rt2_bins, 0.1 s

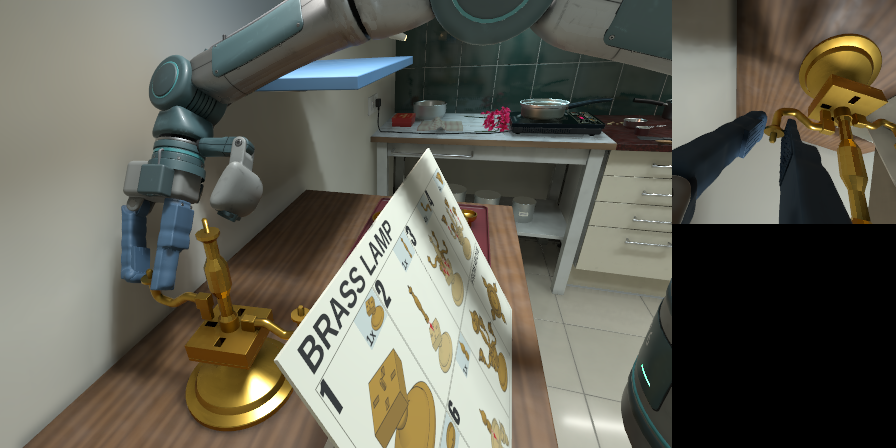R 699 356 160, -23 56 -80, -93 -37 1, 23. Base. Camera 300 524 412, 53 -72 -45, -82 -57 -5

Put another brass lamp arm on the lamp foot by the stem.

0 127 128 125 128 128 128 255 128 128 128
